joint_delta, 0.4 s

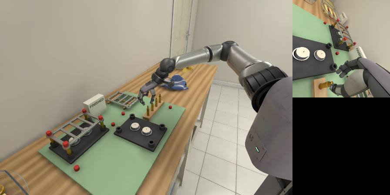R joints 146 78 29 115 -91 -44 12, 478 -260 115, 0 1 -100, 93 38 0, 25, tips 13 21 104, 20 58 105, 5 58 105, -9 34 55. Torso joints 779. Base. Camera 329 312 497, 22 -83 -51, -97 -25 -2

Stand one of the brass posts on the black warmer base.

R506514497499498491487501t500499500i500500500m500500500r500500500 B500500500
